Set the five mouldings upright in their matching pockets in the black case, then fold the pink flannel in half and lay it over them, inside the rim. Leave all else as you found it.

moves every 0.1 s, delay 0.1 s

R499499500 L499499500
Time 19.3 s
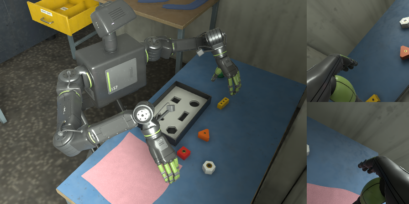C545 R507717389500600500560500420096t515488623i521606624m504606625r487607622l472604602e421699402 L573708486500600500440500580096t515512623i521394624m504394625r487393622l472396602e570701569

hold
Li501500500r500511501l500502501
Li502500500m501500500r500542494l502524507
Li502500500m502500500r502563467l506554496
Lr503551448l507561468
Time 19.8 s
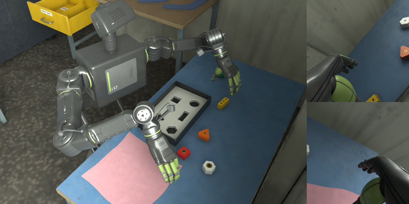C545 R507717389500600500560500420096t515488623i521606624m504606625r487607622l472604602e421699402 L573708486500600500440500580096t515512623i522395624m504394625r487410622l472402605e570701569

Ll505539455
Ll501511465
Ll500499484
Lr500499495l500499494
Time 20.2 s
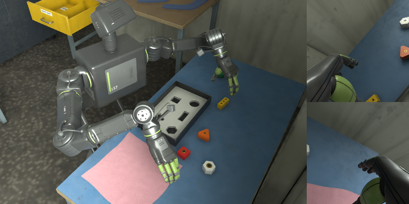C545 R507717389500600500560500420096t515488623i521606624m504606625r487607622l472604602e421699402 L573708486500600500440500580096t515512623i523394624m506394625r490460571l479462566e570701569

Ll501500497
Ri501500500r500489501l500498501
Ri502500500m501500500r500458494l502476507
Ri502500500m502500500r502437467l506446496
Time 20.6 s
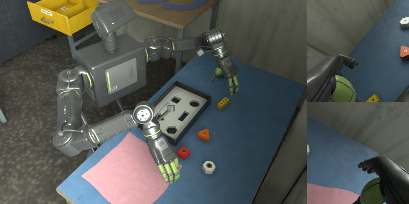C545 R507717389500600500560500420096t515488623i521606624m504606625r487604622l472604603e421699402 L573708486500600500440500580096t515512623i523394624m506394625r490460567l479461560e570701569

Rm502500500r503449447l507439468
Rr502477457l505461455
Rl501488464
Rr500500496l500500486
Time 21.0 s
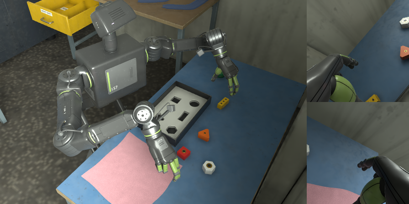C545 R507717389500600500560500420096t515488623i523606624m506606625r490540574l479538577e421699402 L573708486500600500440500580096t515512623i523394624m506394625r490460566l479461560e570701569

Rt500501500i501499500m500499500r500500495l500501494
R503500502t500512501i500485501m500488500
R509502505500499500500i500485501
R520506508500497500500t500514501i500487500m500488500
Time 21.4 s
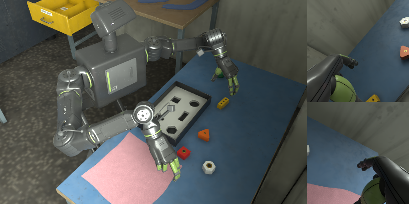C545 R507717389500600500560500420096t515491624i524601625m506603625r490540567l478539561e422699403 L573708486500600500440500580096t515512623i523394624m506394625r490460566l479461560e570701569

R531509511500496500500t500512500i500496500m500488500
R538511515500494500500t500506500i500495500m500494500
R542512516499493499500t500505500i500495500m500495500
R543513517499493499500t500504500i500498500m500499500l501500499
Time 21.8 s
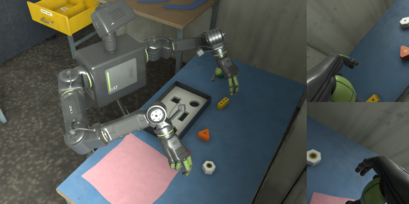C545 R520721393499600500565501424066t515507624i523588625m506587625r490540566l478539560e432700405 L573708486500600500440500580096t515512623i523394624m506394625r490460566l479461560e570701569

R543514517500493499500t501512499i500496500m500495499r500501498l501501498
R542513516500493499500t500504500m500498500r500501499l500500499
R539512514500494500500t500498500i500499500e535504522
R531508512500495499500r500500501l500500501
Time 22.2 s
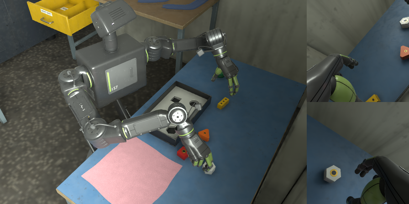C545 R542728401500600500574500432054t515514624i523583625m506584625r490540565l479539559e452701415 L573708486500600500440500580096t515512623i523394624m506394625r490460566l479461560e570701569

R521506509499497499500
R511503504
Rt500499500
L498498500
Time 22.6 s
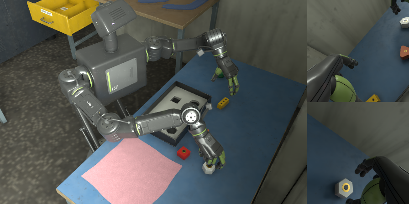C545 R551731405500600500576500435059t515510624i523584625m506585625r490540566l478539560e457701419 L573708486500600500440500580096t515512623i523394624m506394625r490460566l479461560e570701569

hold
hold
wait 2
R498498501
hold
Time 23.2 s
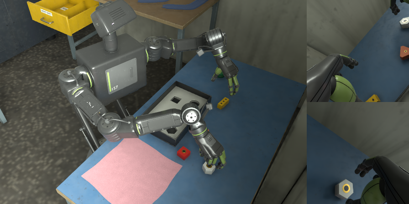C545 R551731404500600499576500435060t515509624i523584625m506585625r490540566l478539560e457701419 L573708486500600500440500580096t515512623i523394624m506394625r490460566l479461560e570701569

R498498500
hold
hold
R499507501501499500500m500499500
R500515502
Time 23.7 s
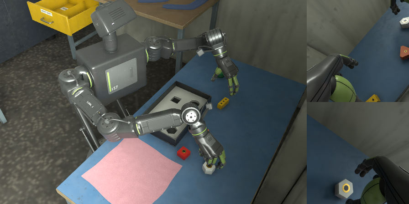C545 R551730404500600499576500435060t515509624i523584625m506585625r490540566l478539560e457701419 L573708486500600500440500580096t515512623i523394624m506394625r490460566l479461560e570701569

R501519501
R501517501
R499516501
R498513501
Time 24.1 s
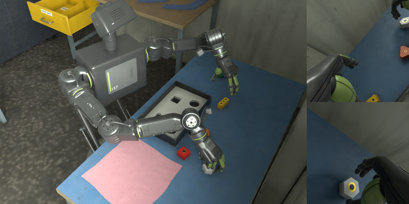C545 R551738405500600500576500436059t515509624i523584625m506584625r490540566l478539560e457705419 L573708486500600500440500580096t515512623i523394624m506394625r490460566l479461560e570701569

R498507500
hold
R499499501
R499499501
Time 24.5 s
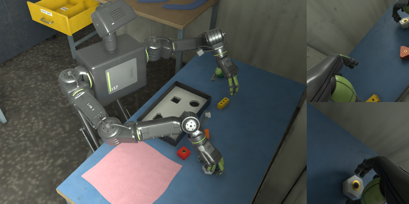C545 R551742405500600500576500436059t515509624i523584625m506584625r490540566l478539560e456707419 L573708486500600500440500580096t515512623i523394624m506394625r490460566l479461560e570701569

Rt500506500i500494500m500494500
Rt500512500i500488500m500488500
R499499500t500512500i500488500m500488500
Rt500503500i500499500m500499500
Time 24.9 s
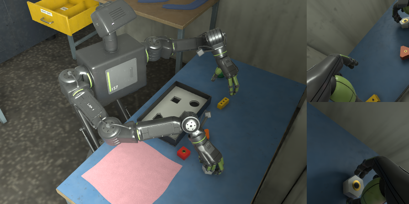C545 R551742405500600500576500436044t515517624i523576625m506576626r490540566l478539560e456707419 L573708486500600500440500580096t515512623i523394624m506394625r490460566l479461560e570701569

Rt501510498i500497499m500497498r500500498l500500498
Rt502520496i499492498m500492497r500500497l501500497
R498498500t502524494i499488497m500489496
R498491500m500489497r500500497l501501497
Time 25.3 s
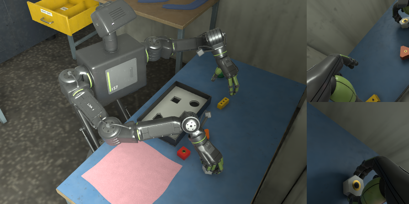C545 R551742405500600500576500436039t516520624i524575625m506575625r490540564l479539557e456707419 L573708486500600500440500580096t515512623i523394624m506394625r490460566l479461560e570701569

R498480500t501524494i499486498m500487497r500500497
R498467501500499500500l500500498
R496458505r500500497l500500498
R486462518500499500500e495487496
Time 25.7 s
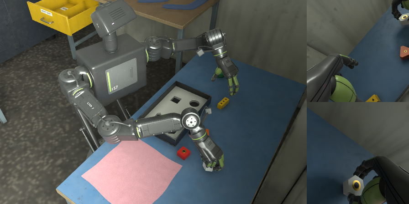C545 R551734405500600500577500436038t515520624i524574625m507574625r490540561l479540555e457703419 L573708486500600500440500580096t515512623i523394624m506394625r490460566l479461560e570701569

R476473532500498500500t502522494i499489497m499489496r500501497l500501498
R470486539500498500500t502521495m499489497l500501498
R468494543501498500500t502519496i499490498m499490497r500501498
R467499544501498500500r500501498l500501499
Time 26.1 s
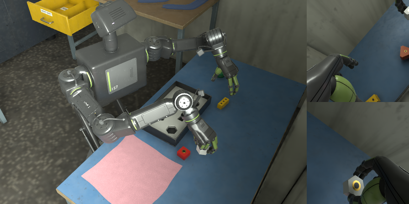C545 R543722417500600500578500438039t515520624i524573625m506574625r490541558l478541552e452699415 L573708486500600500440500580096t515512623i523394624m506394625r490460566l479461560e570701569

R467499544501498500500t502521495l500501499
R467499545501498501500r500501499e491493494
R468500545501498501500r499502499e493481496
R469503542e494478497
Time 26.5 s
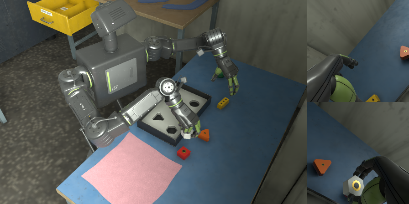C545 R529722436501600500580500440039t515520624i524574625m506574625r490542556l478542551e447699412 L573708486500600500440500580096t515512623i523394624m506394625r490460566l479461560e570701569

R472506538501498501500e497482499
R478507528e500489501
R485507519e500491501
R492505510
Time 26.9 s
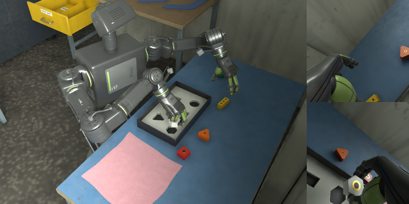C545 R517725453500600501582500442039t515520624i524574625m506574625r489543556l478542551e445690411 L573708486500600500440500580096t515512623i523394624m506394625r490460566l479461560e570702568

hold
hold
hold
R499507500
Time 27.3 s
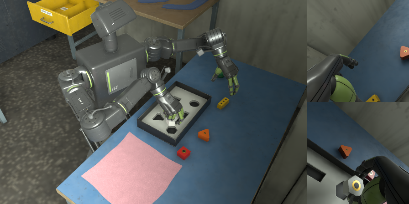C545 R516726454500600501582501442039t515520624i524574625m506574625r489543556l478542551e445690411 L573708486500600500440500580096t515512623i523394624m506394625r490460566l479461560e570702568

R499515500
R499518499
R499518499500499499500
R499515500
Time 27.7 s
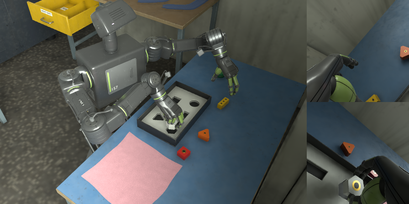C545 R516733454500600501582501442039t515520624i524574625m506574625r489543556l478542551e445693411 L573708486500600500440500580096t515512623i523394624m506394625r490460566l479461560e570702568

R498511500
R498509501
R499509501
R499510500
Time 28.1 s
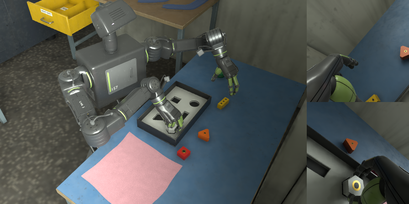C545 R516739454500600501582501443039t515520624i524574625m506574625r489543556l478542551e444697410 L573708486500600500440500580096t515512623i523394624m506394625r490460566l479461560e570702568

R499509500
hold
hold
R499499500
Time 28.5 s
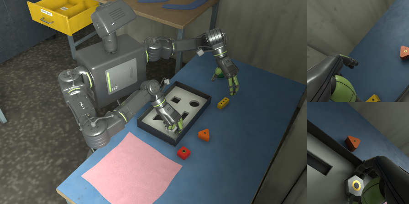C545 R516741454500600501582500443039t515520624i524574625m506574625r489543556l478542551e444699410 L573708486500600500440500580096t515512623i523394624m506394625r490460566l479461560e570702568

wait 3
Rt500511498i499495499m500495499 L506501503t500489501i501515501m500512500
R499498500t499500500i500499500m500499500 L516503505500499500500
Rt500498500i500502500m500502500 L527506508500497500500t500486501i500513500m500512500
R499497500t500496500i500504500m500504500 L537509510500496499500t500488500i500504500m500512500
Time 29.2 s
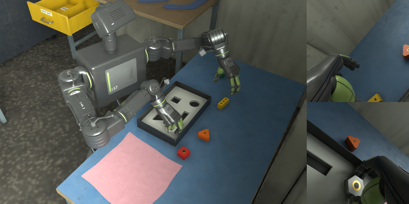C545 R516741454500600501582500443041t515518624i524574625m506574625r489543556l478542551e444699410 L578709487499600500440500580081t515502624i524409625m506405625r490460566l479461560e569702572

R499490500t500493500i500509500m500509500r500499502l500499501 L543510512500495499500t500495500i500505500m500505500
R499481500500501500500t500493500i500507500m500510500r501496504l501498505 L546511514500495499500t500495500m500505500
R499468500t500496500i500504500m500509500r500499505l500499503 L547511514500494500500t500496500i500502500l500500499
R498457499500502500500r500499503l501499506 L548511514500493499500t500487500i499505500m500506499r500500497l500500498
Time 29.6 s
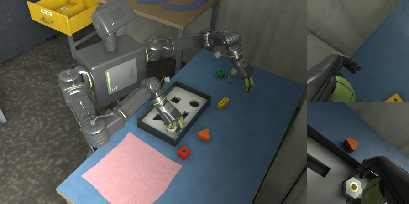C545 R516737454500600501582500442054t515512624i524582625m506581625r490542558l478541552e444696411 L595714492500600500435500576066t515494624i524414625m506412625r490460566l479461560e568702576

R494452495500503500500m500499500r500501504l501499504e497468502 L547511513500494499500t500496500i500503500m500502500r500500499l500500499
R488454488500504500500m500497500e487462500 L547511513500494499500t500502500i500501500l500500501
R478466476500504500500r500501503l500500502e473475492 L547511513500494499500i500498500r500500501l500500501
R470480466500504500500r500500502l500500501 L546511513500494499500
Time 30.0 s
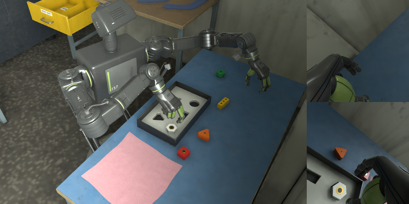C545 R513716450500600501579500438057t515511624i524582625m506583625r490541563l479539558e438681409 L620720498500600500427500568058t515489625i524417625m506416625r490460565l479461559e568704574

R466491460500504500500l500500501 L543509511500495499500i500499500
R464497459500505500500r500499501 L540509510500496499500
R465500460500505500500r500499501 L531507508500497499500
R465500460499505501500 L520504506500498499500
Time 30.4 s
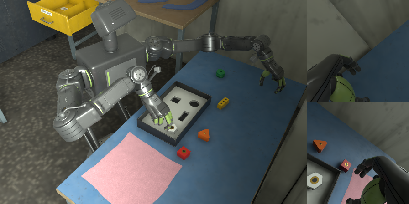C545 R498713433501600501574500433057t515511624i524582625m506583625r490541565l478539559e417683403 L639725503499600500422500563061t515491625i524415625m506415625r490460566l479461560e570705567

R464499460499505501500 L509500503
R464499460500505500500
R465499459500505500500
R465499459500505500500
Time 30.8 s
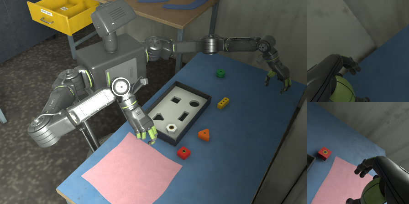C545 R485713417501600501570500428057t515511624i524582625m506583625r490540566l478539559e401686402 L643726505500600500422500562061t515491625i524415625m506415625r490460566l479461560e571705566

R465499459499505500500
R465499459499505500500
R464500460500505501500
R464500460500505501500
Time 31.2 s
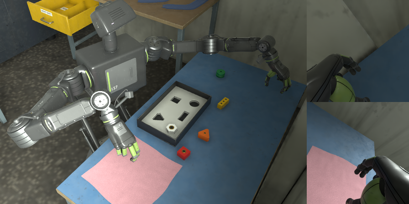C545 R468713397500600500563500423057t515511624i524582625m506583625r490540566l478539559e379691406 L643726504500600500422500562061t515491625i524415625m506415625r490460566l479461560e571705566

R465499459499505500500
R465500459499504500500
R466501462500503500500
R469502466500503500500
